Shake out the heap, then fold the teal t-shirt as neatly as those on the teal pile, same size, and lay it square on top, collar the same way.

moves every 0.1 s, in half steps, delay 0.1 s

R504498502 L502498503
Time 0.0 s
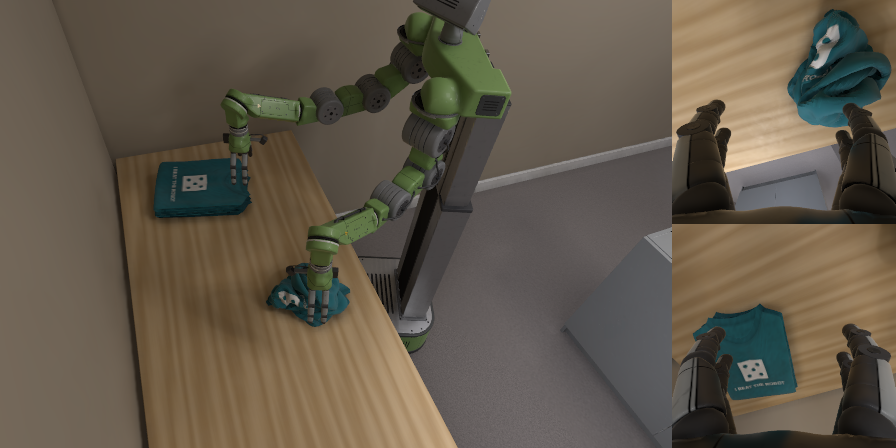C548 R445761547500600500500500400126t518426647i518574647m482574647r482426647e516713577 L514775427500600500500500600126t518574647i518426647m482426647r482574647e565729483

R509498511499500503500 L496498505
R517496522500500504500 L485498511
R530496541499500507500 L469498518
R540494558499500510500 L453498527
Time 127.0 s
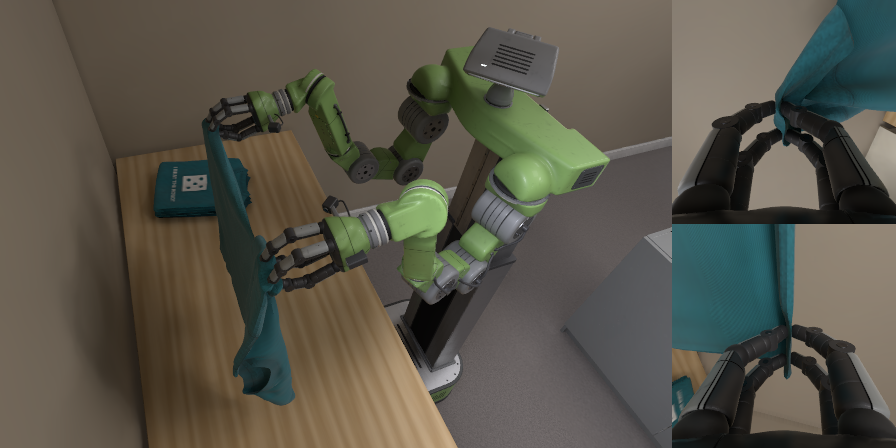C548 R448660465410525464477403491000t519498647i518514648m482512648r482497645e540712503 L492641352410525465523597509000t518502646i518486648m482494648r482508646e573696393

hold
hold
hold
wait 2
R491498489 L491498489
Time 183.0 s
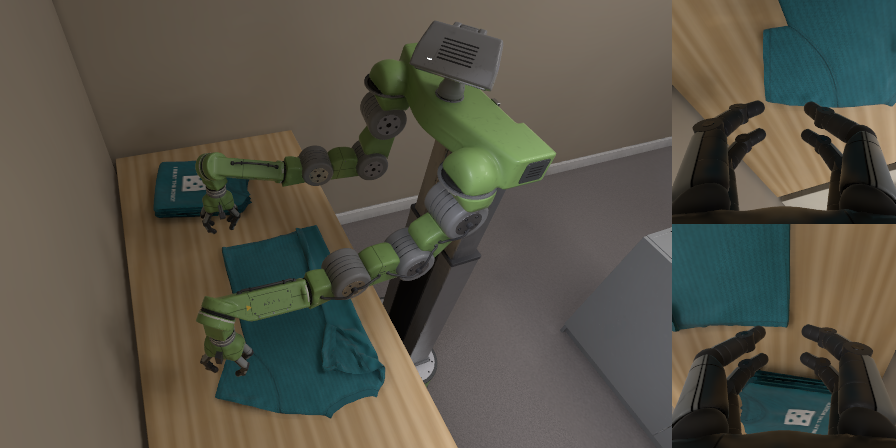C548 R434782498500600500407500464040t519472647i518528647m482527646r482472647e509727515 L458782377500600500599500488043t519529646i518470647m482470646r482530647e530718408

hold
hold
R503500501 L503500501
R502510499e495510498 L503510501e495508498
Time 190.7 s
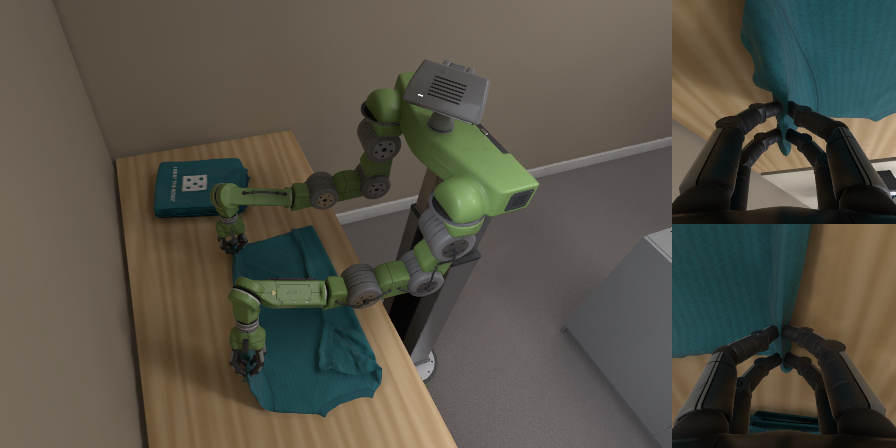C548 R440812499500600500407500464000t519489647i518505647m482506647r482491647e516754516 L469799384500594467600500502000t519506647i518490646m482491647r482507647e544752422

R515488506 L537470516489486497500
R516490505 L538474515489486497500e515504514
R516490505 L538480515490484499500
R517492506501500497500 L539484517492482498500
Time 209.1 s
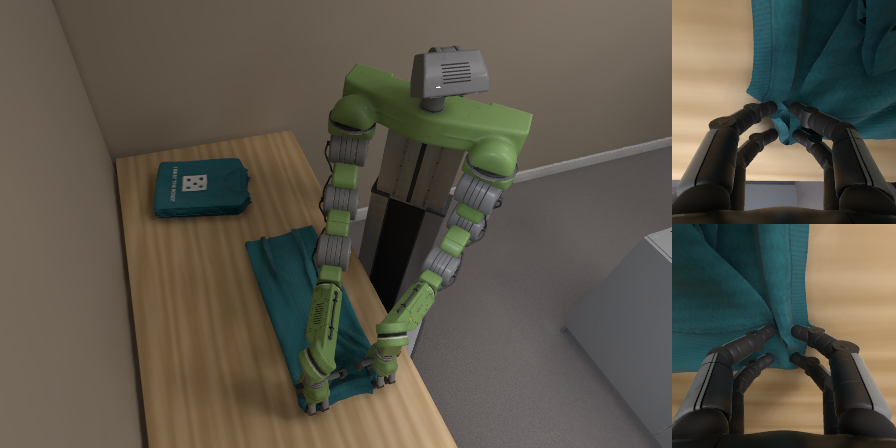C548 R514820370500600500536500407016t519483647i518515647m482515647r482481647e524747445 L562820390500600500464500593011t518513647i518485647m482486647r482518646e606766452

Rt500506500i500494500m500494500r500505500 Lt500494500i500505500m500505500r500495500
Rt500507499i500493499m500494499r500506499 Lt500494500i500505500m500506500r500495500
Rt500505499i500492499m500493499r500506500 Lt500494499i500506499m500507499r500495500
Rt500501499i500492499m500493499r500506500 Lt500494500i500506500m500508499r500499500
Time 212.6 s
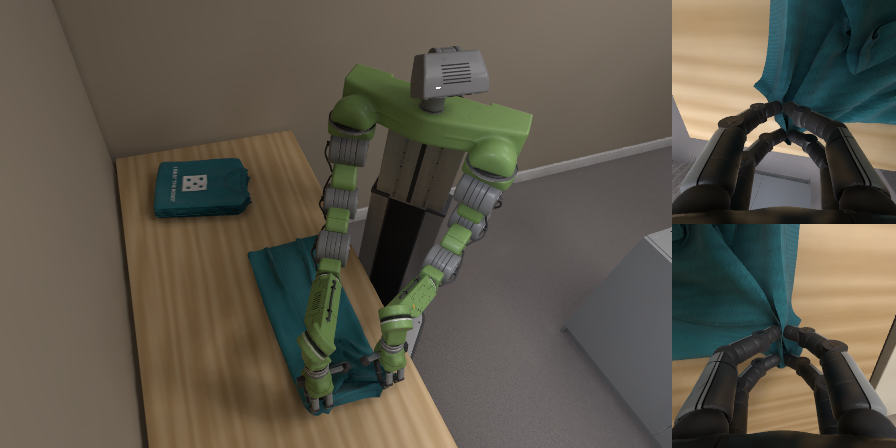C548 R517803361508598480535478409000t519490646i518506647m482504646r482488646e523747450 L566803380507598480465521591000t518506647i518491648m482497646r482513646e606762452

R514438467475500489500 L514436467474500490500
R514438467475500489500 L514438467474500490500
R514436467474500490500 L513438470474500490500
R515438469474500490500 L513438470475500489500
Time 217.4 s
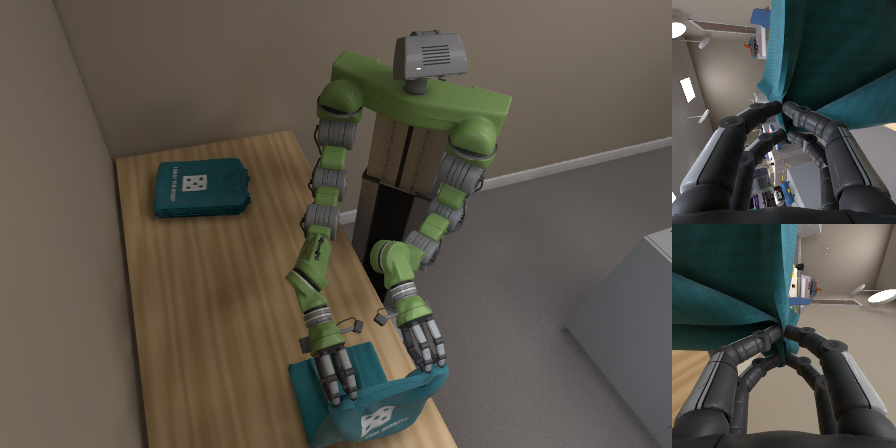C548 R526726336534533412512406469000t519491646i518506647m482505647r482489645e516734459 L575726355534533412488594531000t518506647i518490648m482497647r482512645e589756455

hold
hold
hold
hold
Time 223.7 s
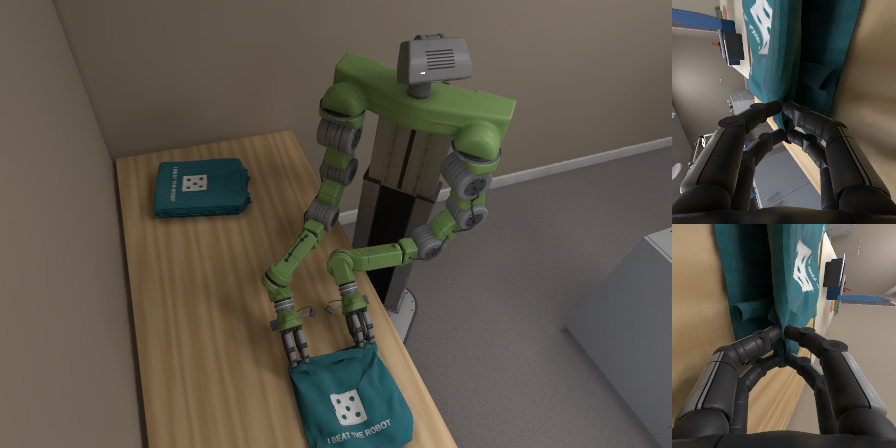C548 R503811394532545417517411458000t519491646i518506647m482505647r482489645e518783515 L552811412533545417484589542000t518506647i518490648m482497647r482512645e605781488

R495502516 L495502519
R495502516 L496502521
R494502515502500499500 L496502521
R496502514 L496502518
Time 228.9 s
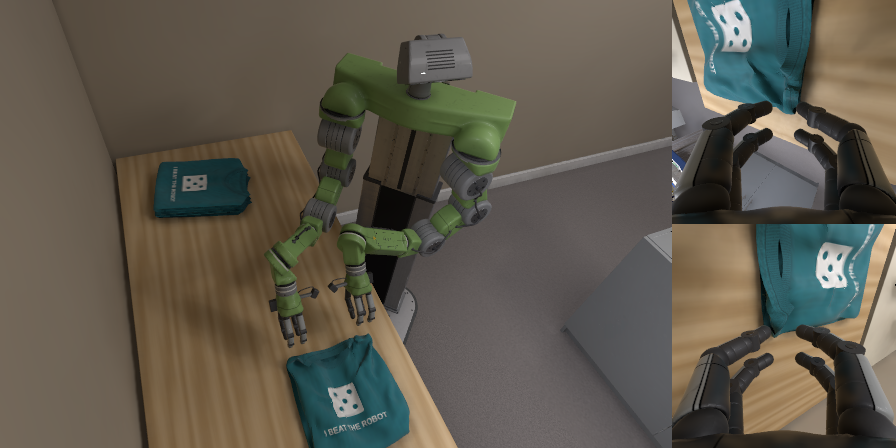C548 R499796405518587453531450419027t519479646i518521647m482521647r482479647e514769502 L548796424518586453468551580026t518521647i518479646m482479647r482521647e601771485

hold
L501498502
R503500501
hold
R503500501
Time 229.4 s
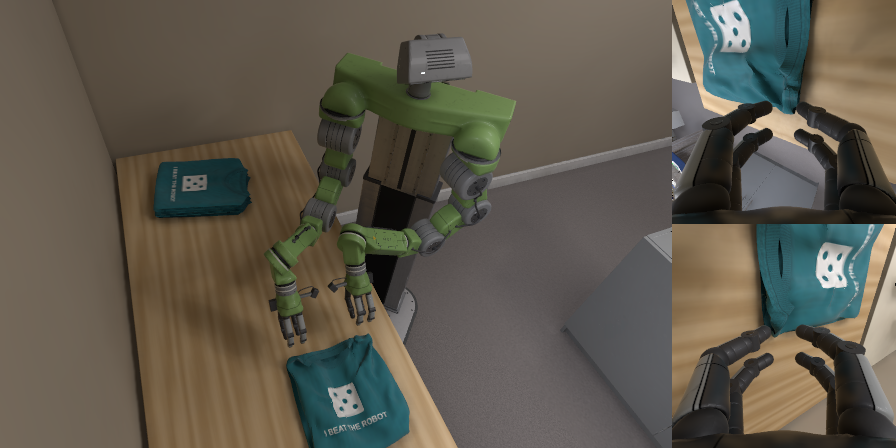C548 R499796405518587453531450419027t519479646i518521647m482521647r482479647e514769502 L548796425518587453469550581026t518521647i518479646m482479647r482521647e601770485

hold
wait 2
B506507500
B517518499
B528530499
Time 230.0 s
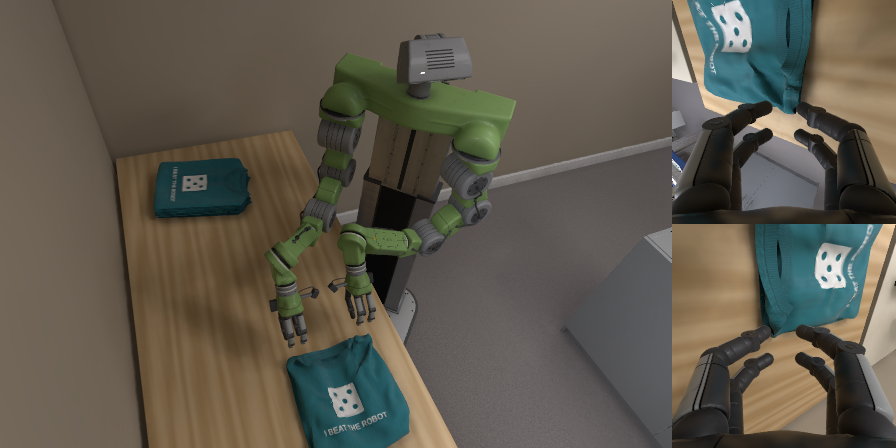C548 R499795404518586453531449420027t519479646i518521647m482521647r482479647e514769501 L548795424518586453469551580026t518521647i518479646m482479647r482521647e602770484

B533535499
B531534500
B524526500
B512513500
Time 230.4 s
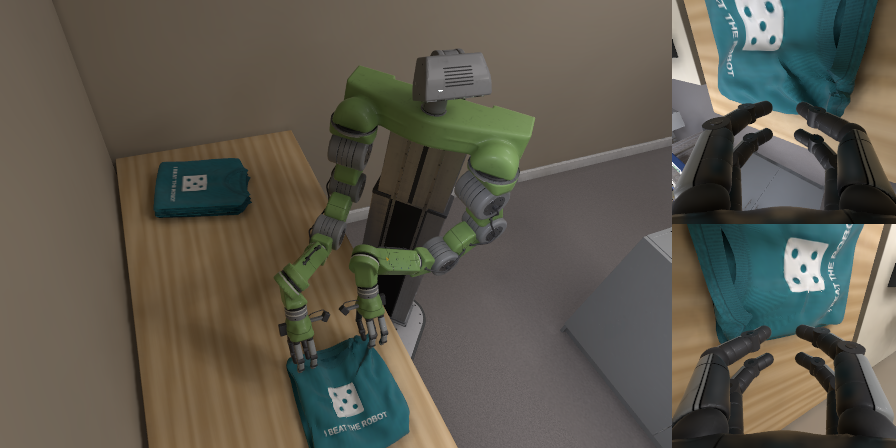C548 R507797385517587454532451419027t519479646i518521647m482521647r482479647e521769484 L557797404518587454469549581026t518521647i518479646m482479647r482521647e609771468

hold
hold
hold
hold
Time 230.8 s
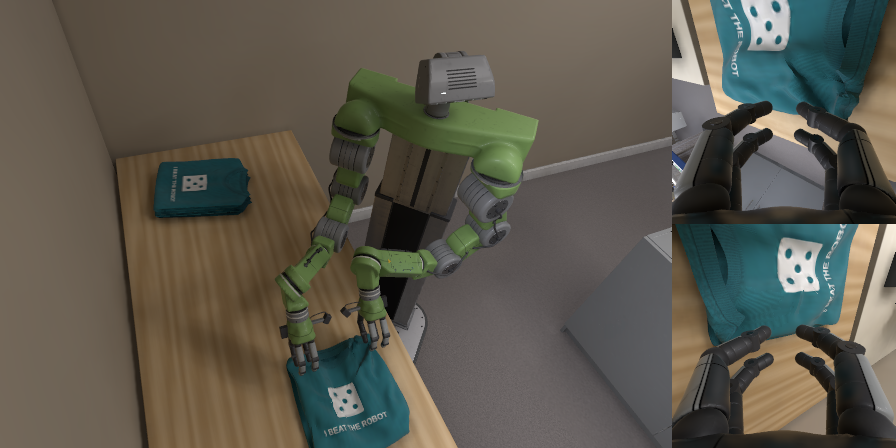C548 R507795386518586453531449420027t519479646i518521647m482521647r482479647e523769481 L556795405518586453469551581026t518521647i518479646m482479647r482521647e610770464

hold
hold
hold
hold
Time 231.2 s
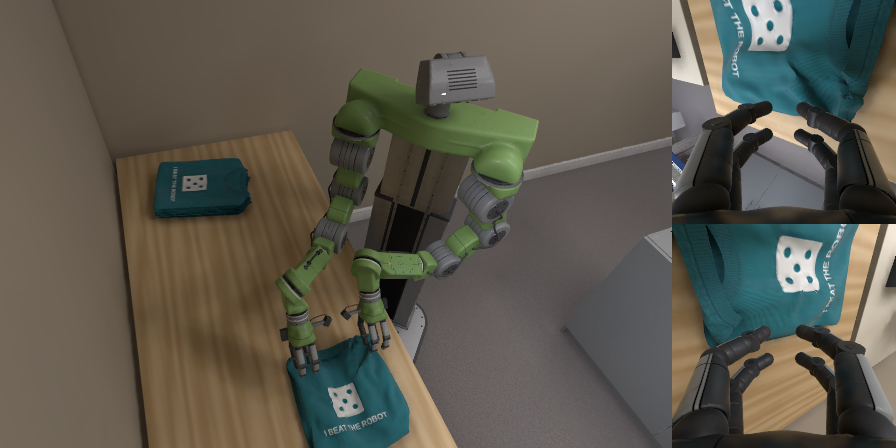C548 R508796383517587453531450419027t519479646i518521647m482521647r482479647e523769481 L557796403518587454469550581026t518521647i518479646m482479647r482521647e610770463

hold
hold
R502504499505500502500 L499504498505500502500
R502508496512500505500 L499508498512500505500
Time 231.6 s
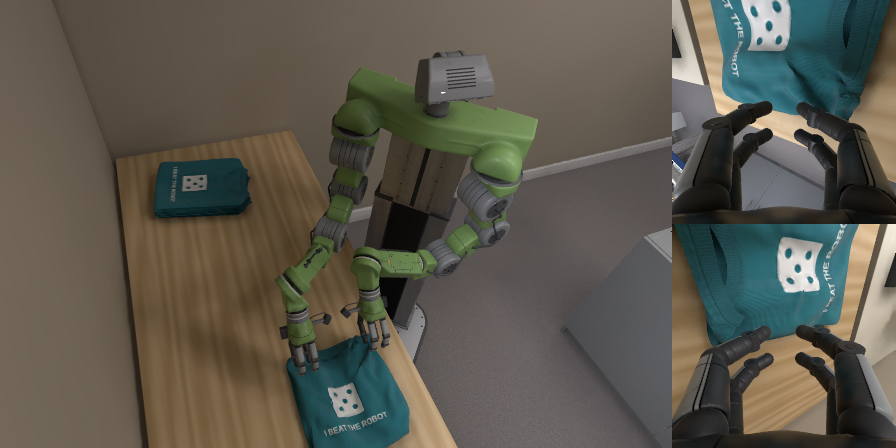C548 R507796384517587453531450419027t519479646i518521647m482521647r482479647e523769481 L557796404518587453469550581026t518521647i518479646m482479647r482521647e610770464

R504512495517500506500 L498514497517500506500
R504518495521500509500 L496518498521500509500
R502522496526500510500 L493520499526500513500
R502522496530500513500 L493522499528500514500
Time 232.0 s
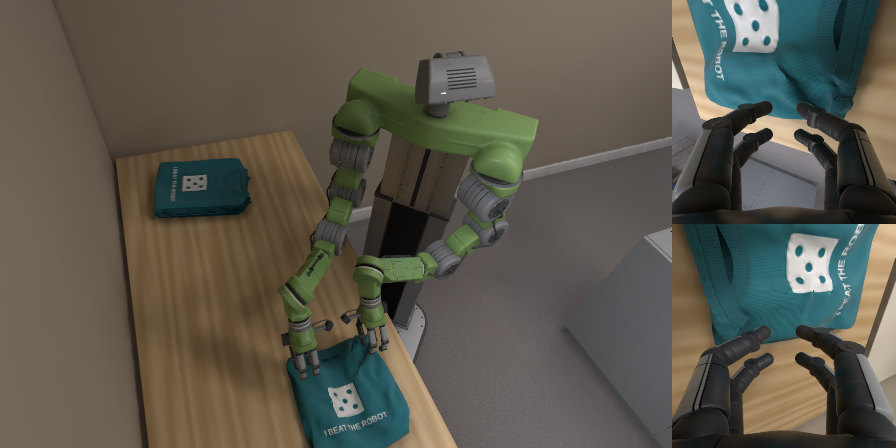C548 R508800383513593465533463413027t519479646i518521647m482521647r482479647e523766476 L556799403514593465467537587026t518521647i518479646m482479647r482521647e609769462

R503524494530500513500 L492524498530500513500
R505524493530500513500 L492524498530500513500
R503522494527500512500 L495524498529500511500
R502520496525500511500 L495522498526500510500
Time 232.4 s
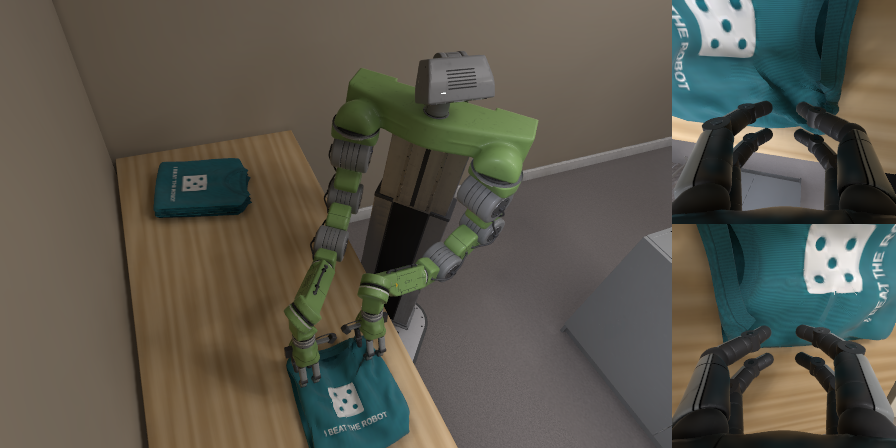C548 R508805382505599487536486408027t519479646i518521647m482521647r482479647e523760465 L554805403505599486464515592026t518521647i518479646m482479647r482521647e608767458

R503516498520500507500 L496516500519500510500
R502508499515500506500 L497510502513500507500
R501502502 L498504501506500503500
R502500503
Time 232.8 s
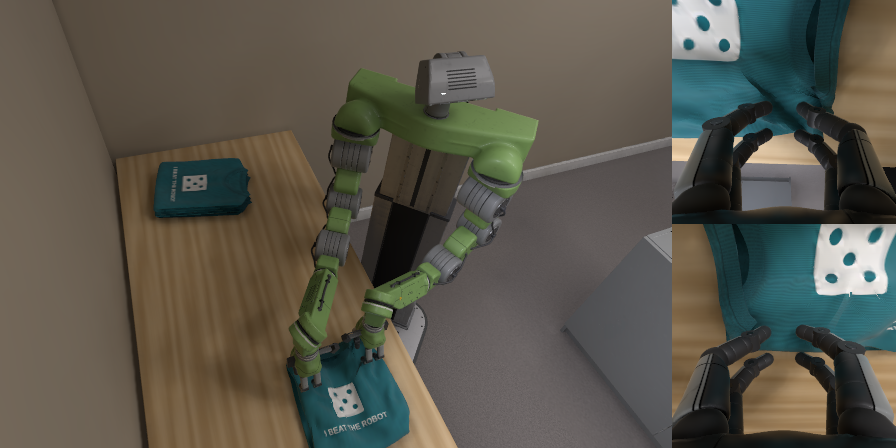C548 R508808382500600500536500407027t519479646i518521647m482521647r482479647e524755457 L552808403500600499464501593026t518521647i518479646m482479647r482521647e607765454

hold
R501498502
hold
hold
R500498500
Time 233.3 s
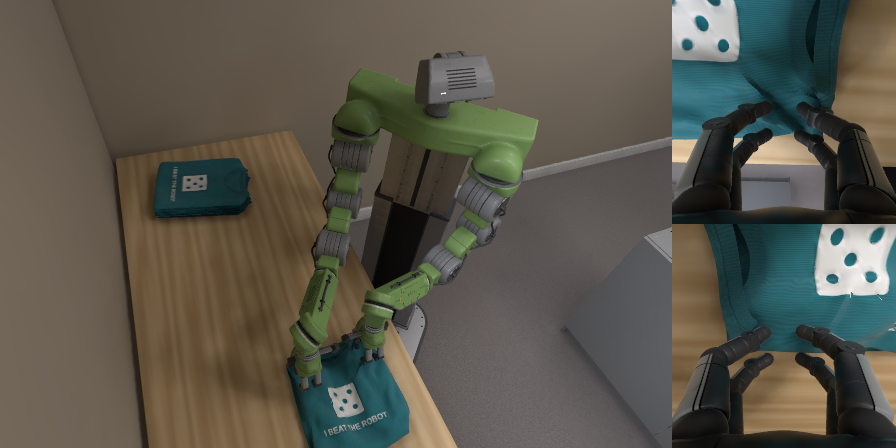C548 R508808382500600500536500407027t519479646i518521647m482521647r482479647e524755457 L552808403500600500464500593026t518521647i518479646m482479647r482521647e607765454

hold
hold
hold
R498498505t500494500i500506500m500506500r500494500 L498500505t500505500i500495500m500495500r500505500
R499498510t500489500i500511500m500512500r500488500 L499500510t500511500i500489500m500489500r500511500
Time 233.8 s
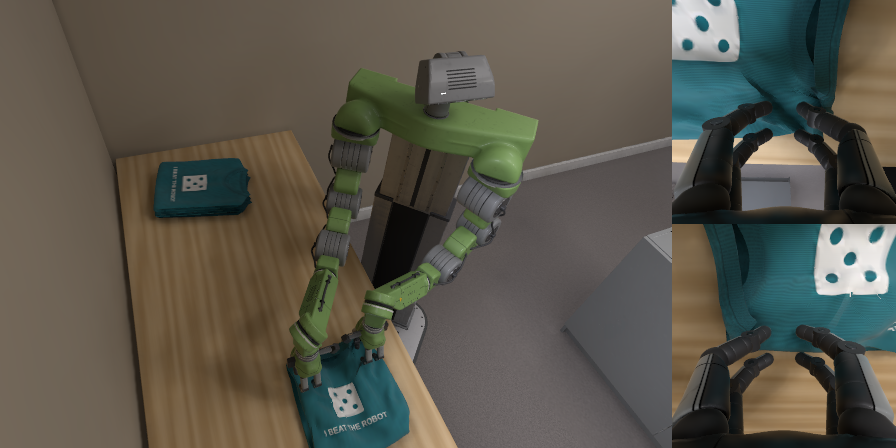C548 R508808382500600500536500407027t519478646i518521647m482521647r482479647e524755457 L552808403500600500464500593026t518521647i518479646m482479647r482521647e607765454

R497498515t500484500i500516500m500516500r500484500 L496498514t500515500i500484500m500485500r500516500
R495498519t500483500i500518500m500518500r500482500 L494498517t500517500i500482500m500483500r500518500
R493498520 L493498520t500513500i500486500m500486500r500514500
R492500523 L494500522
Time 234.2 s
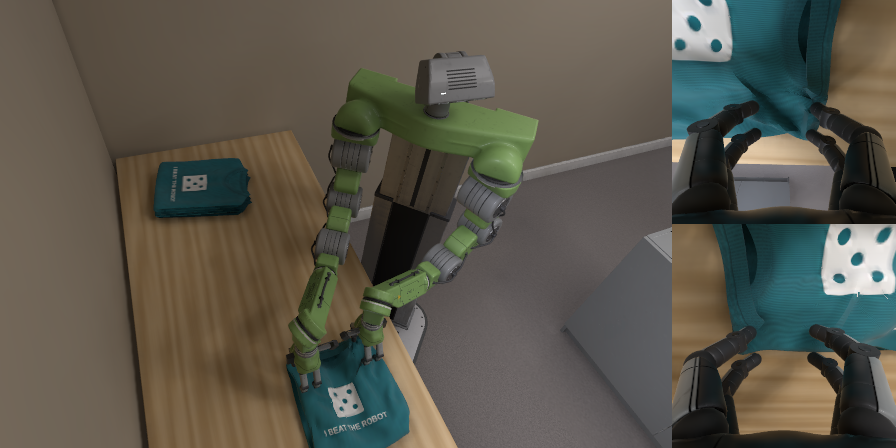C548 R507808385500600500536500407064t519460646i518539647m482539647r482461647e524756459 L551808406500600500464500593062t518539647i518462647m482462647r482538647e607765455

R492498523 L494500522
R492500523501500502500 L492500523
R494500522 L491498521
R494500522 L493500520
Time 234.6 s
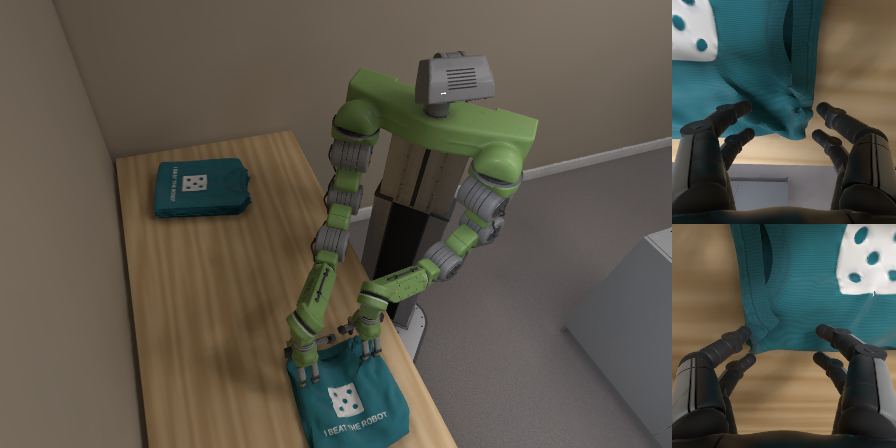C548 R505808389500600500536500407071t519456646i518544647m482544647r482456647e523758463 L550808410500600499464501593072t518544647i518456647m482456647r482544647e608765457

R492502523 L492504523503500501500
R491506526 L493506525
R492508523 L492508523
R495508519 L495508519
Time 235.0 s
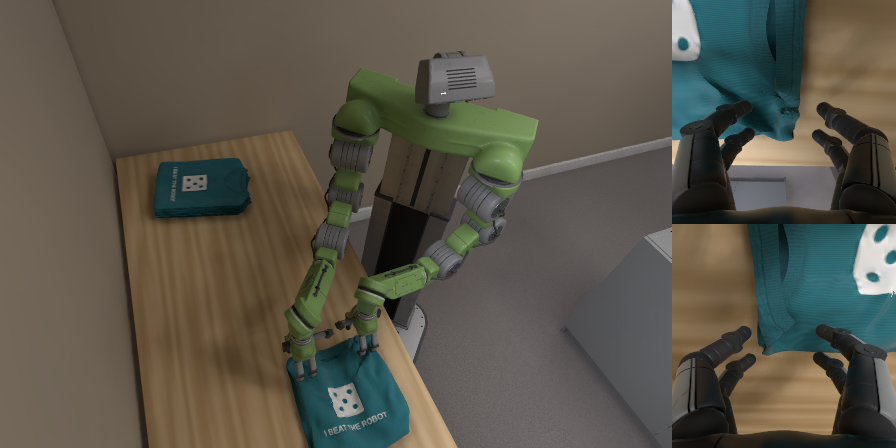C548 R504809394499600500536500407072t519456646i518544647m482544647r482456647e523759467 L548809415500600501464499593072t518544647i518456647m482456647r482544647e608765458

R496512514 L496510514
R498514508e499502503 L499514507e499516503
R499516503 L500518504
R500520504 L499520503
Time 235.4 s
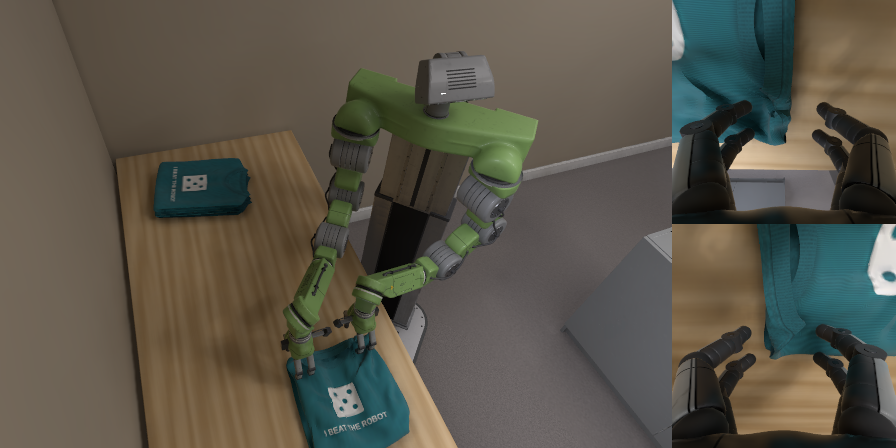C548 R503812396500600500536500407072t519456646i518544647m482544647r482456647e523761469 L547812417500600501464499593072t518544647i518456647m482456647r482544647e609767459

R500520504 L499518503
R500520504 L500520504
R501516502 L502516503
R501512502 L501512502
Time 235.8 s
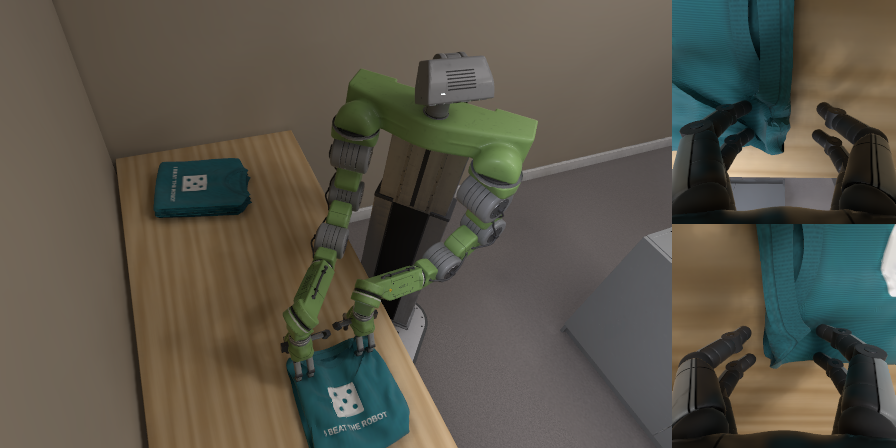C548 R502816396500600500536500407072t519456646i518544647m482544647r482456647e524763470 L547816417500600501464499593072t518544647i518456647m482456647r482544647e609769460

R501506502 L501506502
hold
L501500502
Ri500501499
hold
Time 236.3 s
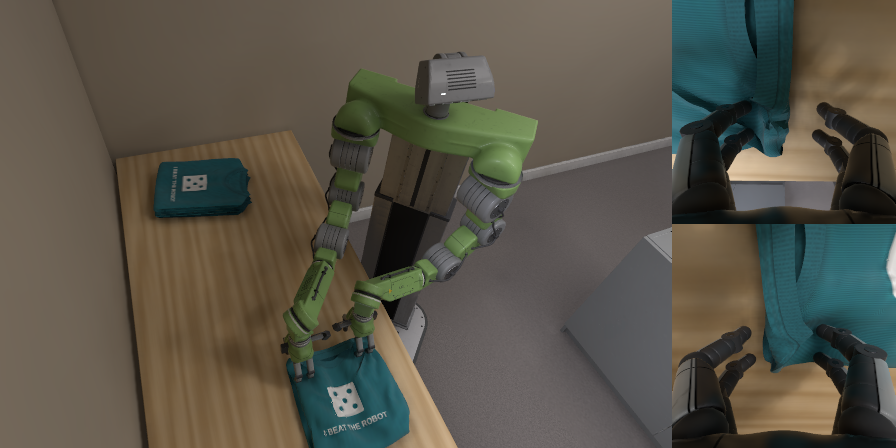C548 R502817396500600500536500407072t519456646i518544647m482544647r482456647e524763470 L547818417500600501464499593072t518544647i518456647m482456647r482544647e609770460

R500500504 L498500505
R499500510 L498500508
R495498516e498512508 L495500516e500498500
R493498520m500501499e498508505 L493498520498500501500e501502506
R492498523i500499501 L492498523m500501499
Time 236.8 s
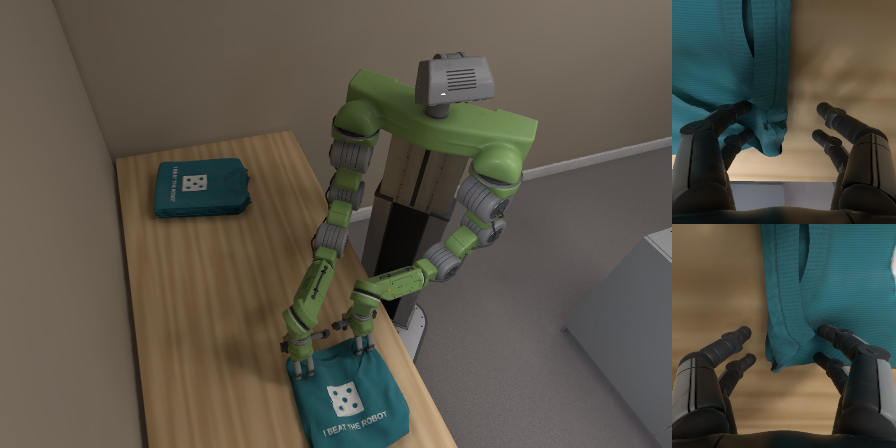C548 R502818398500600500536500407073t519456646i518545646m482544647r482456647e524764472 L546818419500600501464499593072t518544647i518456647m482455647r482544647e609770460

R493498525 L491498526
R491498526m500500501 L491498526500500500500
R491498526 L491498526
R491498526502500499500i500499500 L491498526
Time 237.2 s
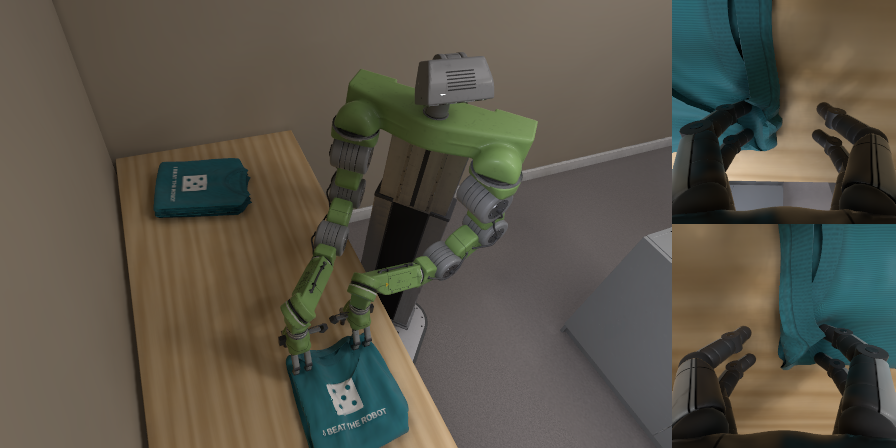C548 R500817402500600500536500407073t519456646i518545647m482545646r482456647e524766475 L544818423500600500464500593072t518544647i518456647m482455646r482544647e610770462

R491500526m500499500 L491498526
R490498524 L491498526500500500500m500502501
R491498526 L491498526
R491496526 L491498526
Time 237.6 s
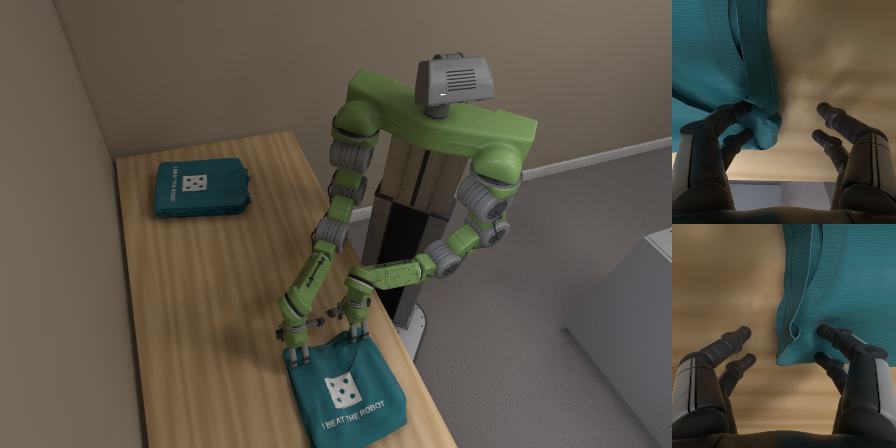C548 R498817407500600500536500407073t519456646i518545647m482545647r482456647e524766479 L542817428500600499464501593072t518544647i518456647m482455646r482544647e610770463

R493496525 L492498523
R492498523 L492498523
R493498520 L494498522
R494498517500500500500 L496498518m500502500
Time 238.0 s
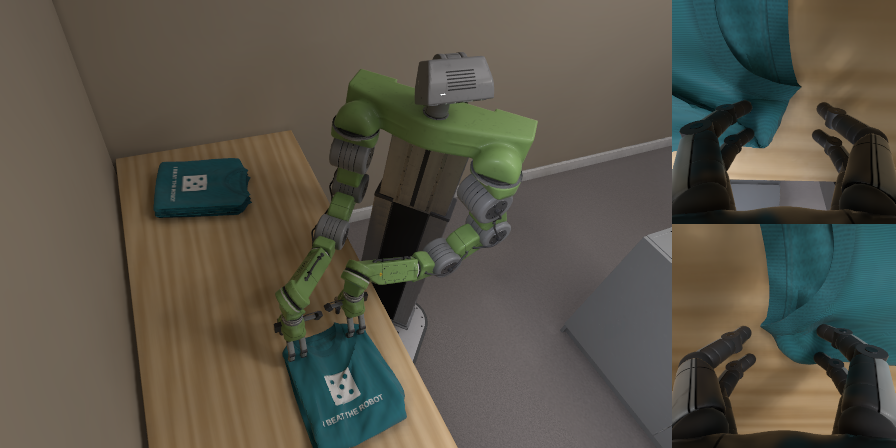C548 R496817412500600500536500407073t519456646i518545647m482545647r482456647e524767483 L541817433500600499464501593072t518544647i518456647m482455647r482544647e610769464

R496496514 L497498511
L498498505
hold
hold
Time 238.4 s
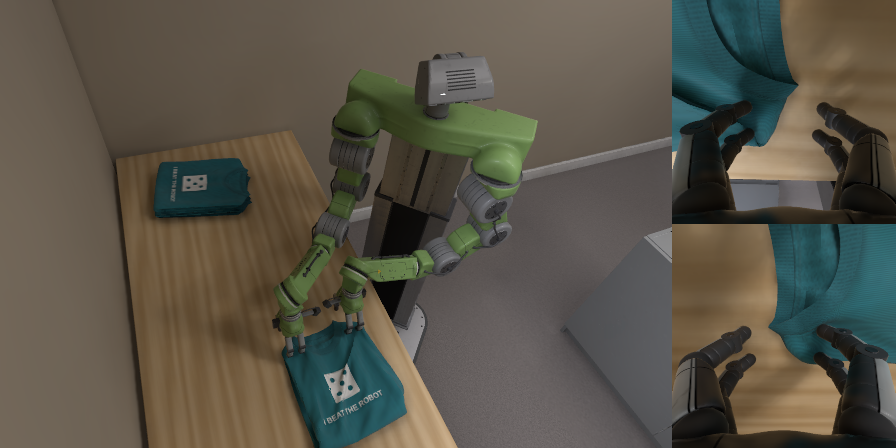C548 R495817415500600500536500407072t519456646i518545647m482545647r482456647e524767485 L540817435500600499464501593072t518544647i518456647m482456647r482544647e610769464

R502488499t500497500i500502500m500502500r500497500 L501488502t500503500i500497500m500499500r500503500
R502476499t500491500i500508500m500508500r500491500 L503476501t500509500i500491500m500492500r500509500
R503464498t500486500i500513500m500513500r500486500 L503462498t500514500i500486500m500484500r500514500
R504458495t500485500i500517500m500517500r500483500 L505454493t500516500i500483500m500481499r500517500
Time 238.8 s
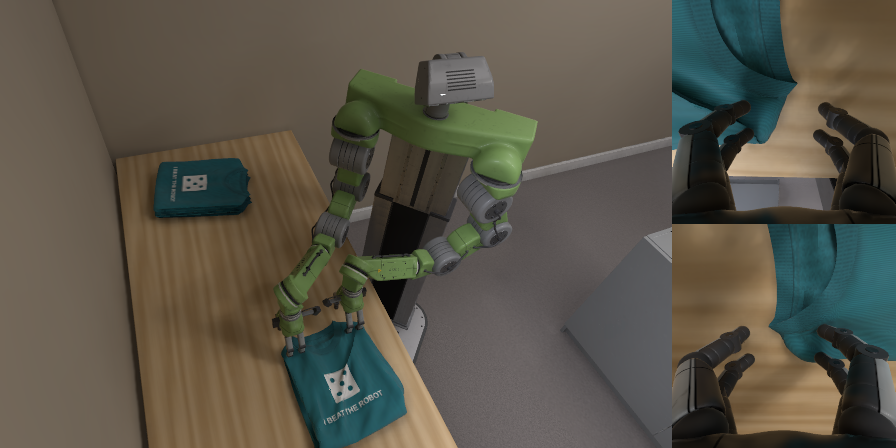C548 R495814414500600500536500407078t519453646i518547647m482547647r482453647e524766484 L540815435500600500464500593079t518548647i518453647m482453647r482547647e610768464

R508454486t500483500i500518500m500518500r500482500 L507454484502500499500t500517499i500482499m500482499r500518499e496466493
R511456478t500483500i500517499m500517499r500483499e499478489 L514458476t500513500i500484499m500484499r500517499e498462492
R515460466t500490500e498492485 L517462465i500489500m500490500e500468491
R521468456500500500500t500496500r500495500 L523468455t500505500i500495500r500505500
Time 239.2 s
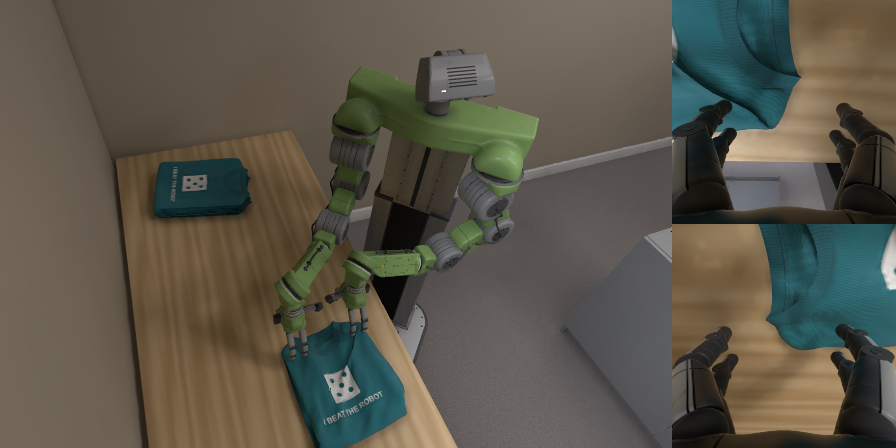C548 R497805412500600500536500407123t519431647i518569647m482569647r482431647e524761482 L541805432500600500464500593121t518569647i518431646m482430646r482569647e609761463

R524468445t500499500m500501500 L525468447
R525472442 L528474443
R526482444 L528484443
R526490449 L527490446
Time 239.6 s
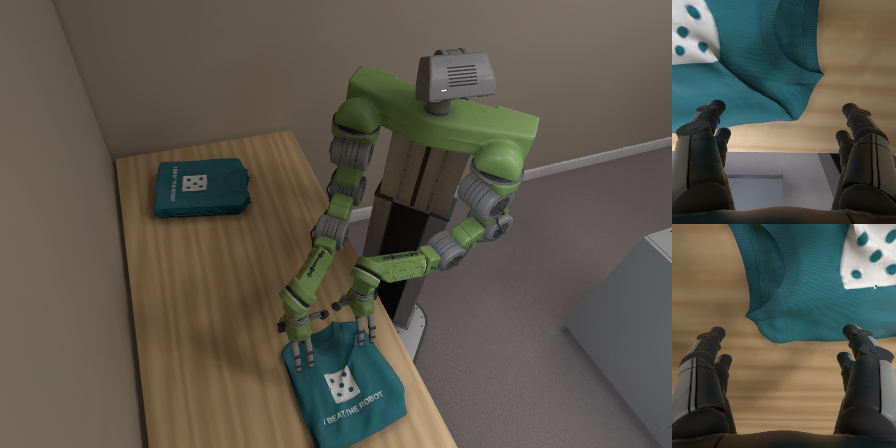C548 R501800401500600501536501407126t519426647i518574646m482574646r482425647e523757472 L546800422500600501464499593126t518574647i518426647m482426647r482574647e609758461

R524494452 L526496449
R523496455 L524498450
R523498455 L523498448
R525498454 L525498447
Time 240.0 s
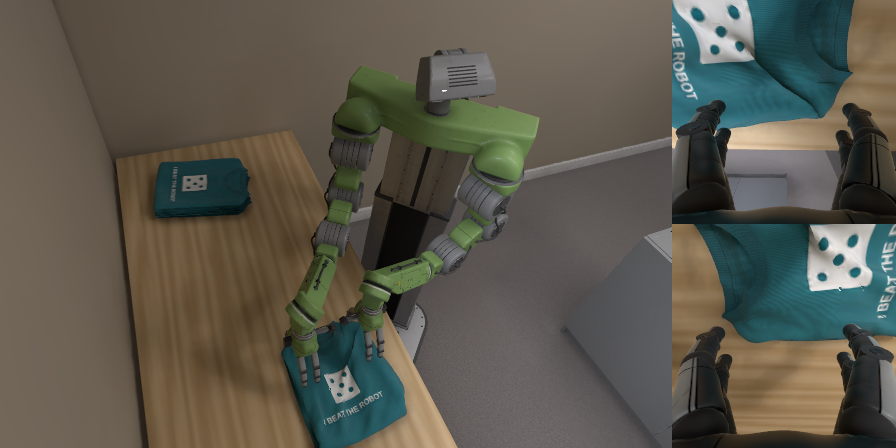C548 R505798390500600501536501407126t519426647i518574646m482574646r482426647e523753463 L551798410500600501464499593126t518574647i518426647m482426647r482574647e608757457

R523496455 L524500450
R521498460 L523498455
R517498470 L519498464
R512498480 L514498476
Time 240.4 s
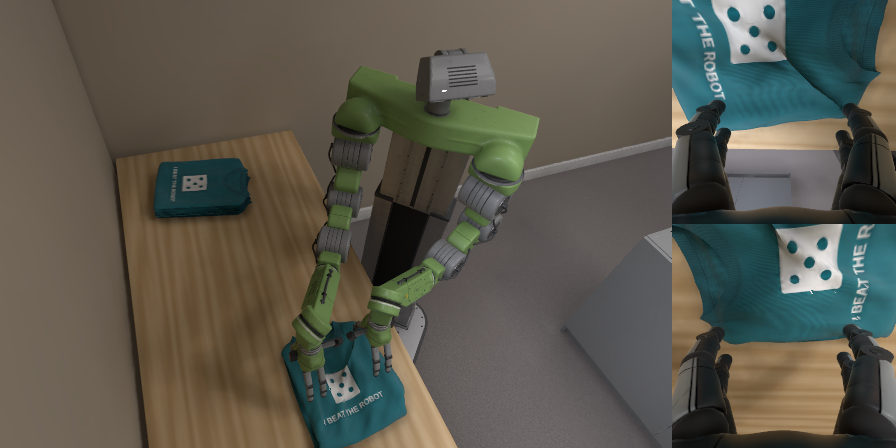C548 R510798381500600501536501407126t519426647i518574646m482574646r482426647e524749455 L555798399500600501464499593126t518574647i518426647m482426647r482574647e607757452

L507498489
R502498499
hold
R501498502
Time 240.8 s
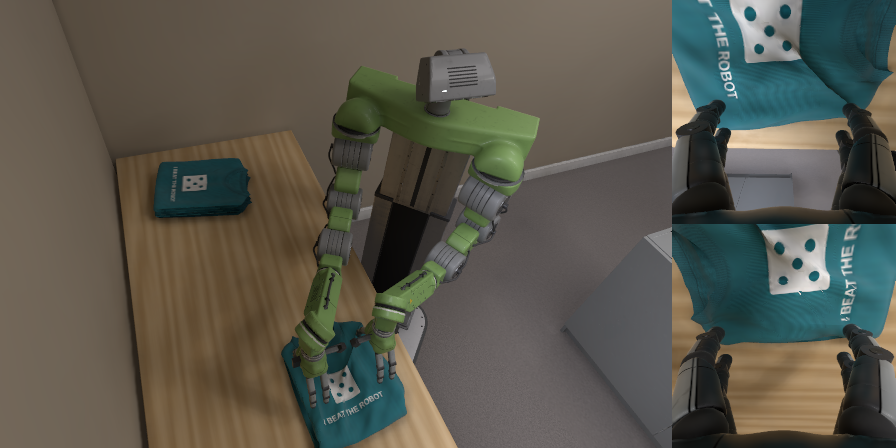C548 R511798378500600500536500407126t519426647i518574646m482574646r482426647e525748453 L557798396500600500464500593126t518574647i518426647m482426647r482574647e607757451

L501500502
R503502498 L502504499
R507508492500498500500 L504508495500498500500
R511514487 L509516492
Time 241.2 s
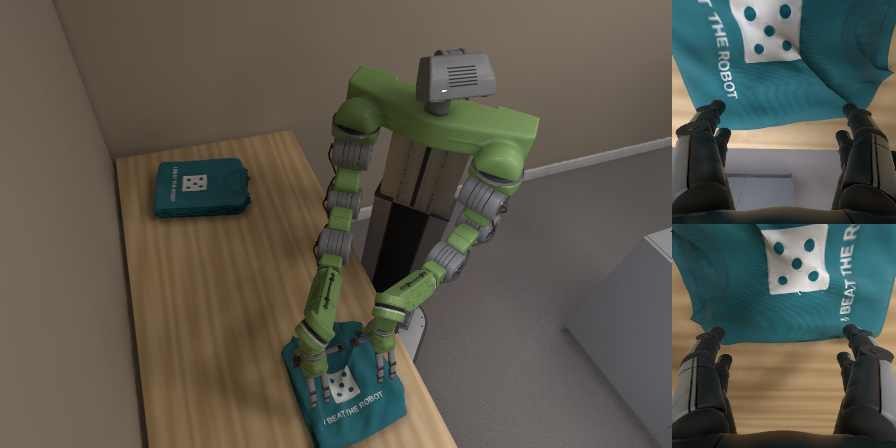C548 R511799377500600500536500407126t519426647i518574646m482574646r482426647e525748453 L557799396500600500464500593126t518574647i518426647m482426647r482574647e607757451

R513518483498496501500 L510520490498496501500
R515524482498496501500 L510524490498496501500
R515526482499496498500 L510526490498496501500
R512528484499496498500 L510530490500496500500
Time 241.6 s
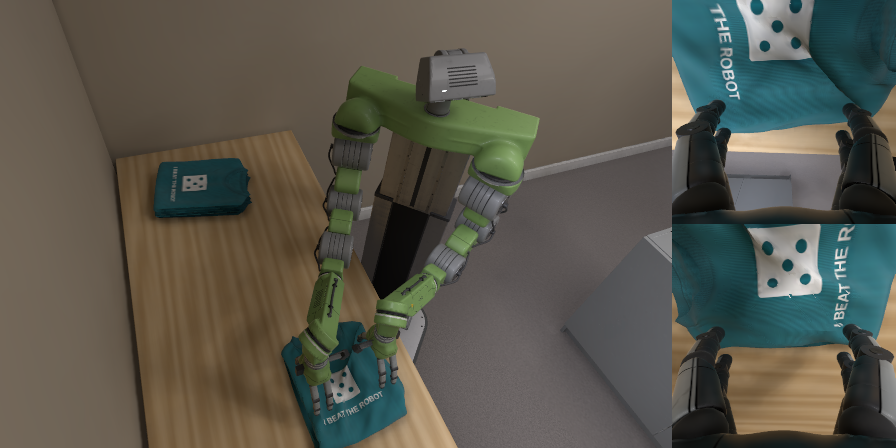C548 R514803374500600500538500408126t519426647i518574646m482574646r482426647e526749450 L559803393500600500462500592126t518574647i518426647m482426647r482574647e608760450

R509528488498496501500 L508530491500496500500
R508530491498496501500 L506530494498496501500
R506528494498496501500 L503530498498496501500
R503530498 L501532502
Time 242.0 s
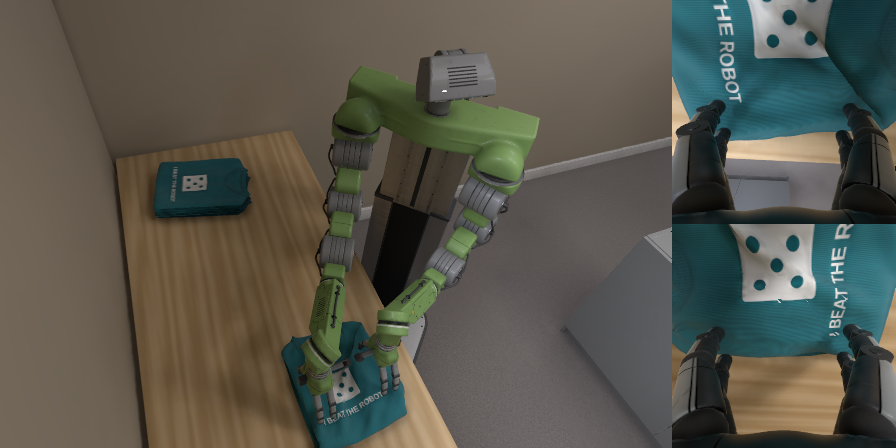C548 R516809370500600500541500409126t519426647i518574646m482574646r482426647e526749447 L561809391500600500459500591126t518574647i518426647m482426647r482574647e608763450

R501530502 L501532502500498500500
R499532503 L501530502
R499530503 L501528502
R501524502 L499524503
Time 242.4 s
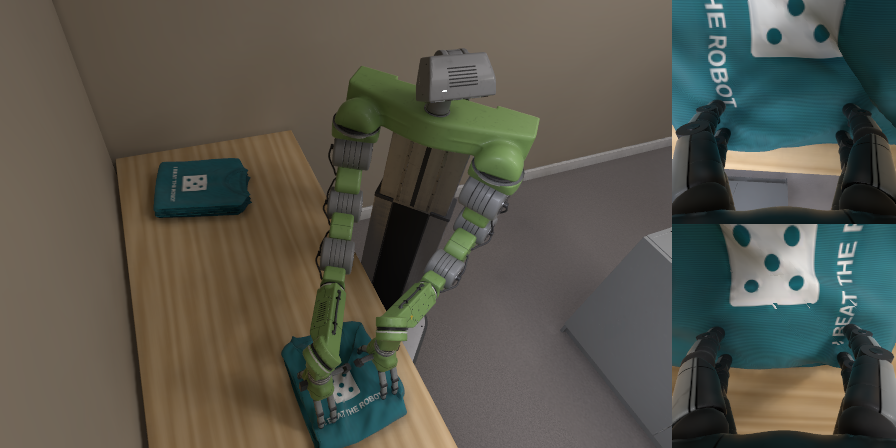C548 R516816370500600500542500409126t519426647i518574646m482574646r482426647e527751447 L561816391500600500458500591126t518574647i518426647m482426647r482574647e609766450

R502516503 L499518503
R501508502499498498500t499500500 Lm500501500
Rt499501500
R499506503i500500501r500501500
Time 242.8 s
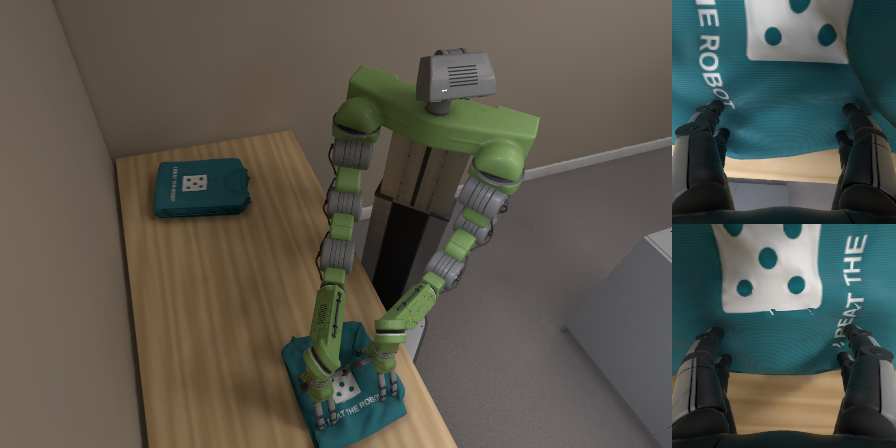C548 R516819370500600500542500409126t519425646i518574646m482574646r482425647e527752446 L561819391500600500458500591126t518574647i518425646m482425646r482574647e609767450

Li500501501m500502501
Rt500502501
Rm500500501 L502506503m500503501
hold
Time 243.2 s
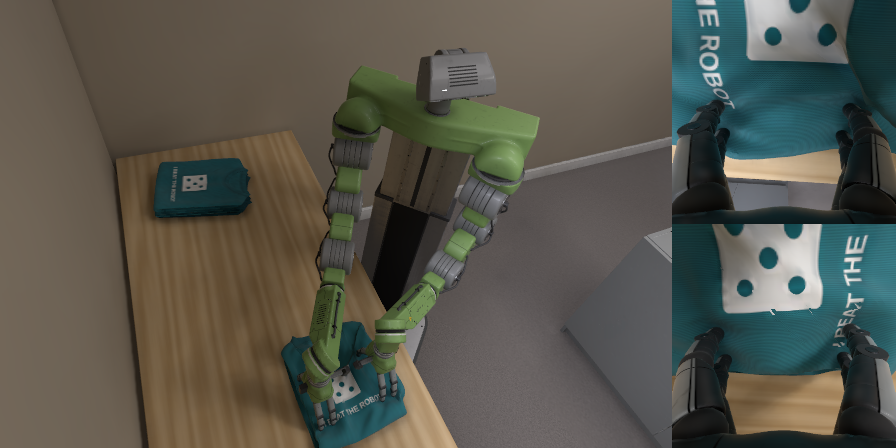C548 R516819370500600500543500409126t518425646i518574647m482574646r482425646e526752446 L561819391500600499458500591126t518574647i518425647m482425646r482574647e609767450

R500506504500502500500 Lt500501500m500503501
R498504508500504500500 L503506501500504500500
R496504514500508500500t499502501r500501501 L503504501500508500500m500503502
R493502520499512498500 L503504498502512499500i500501500r500499500
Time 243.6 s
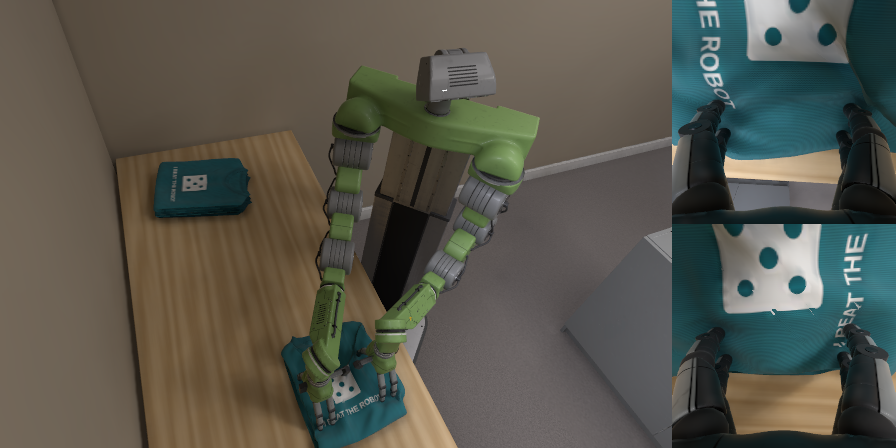C548 R516819370500600500541500409126t518426647i518574647m482575647r482426647e526752447 L561819390499600499459501591126t518575647i518426647m482426646r482575646e609767451

R492502523499514498500i500500499m500499500 L503504498502516499500
R491502526500518500500i500499499 L502504496502518499500t500499500
R492504527500520500500t501499500 L502504496500520500500
R492504527500520500500r500500499 L504504495500520500500m500501500r500498501
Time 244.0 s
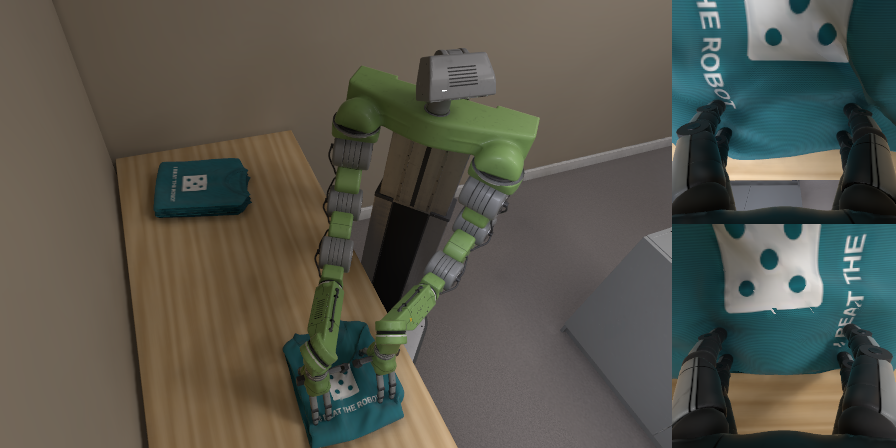C548 R515819374500600500530500405126t517428647i518574646m482574647r482427647e526754450 L561819389500600499469501595126t518575646i518426647m482427647r482575646e609767450

R492504527500518500500 L504504495502520499500
R492504527500518500500t501499499i500500501 L502504495502520499500
R492504527500518500500 L502504495500520500500t500499501m500500499r500497501
R494504526500518500500t501498499r500499500 L502504495500518500500
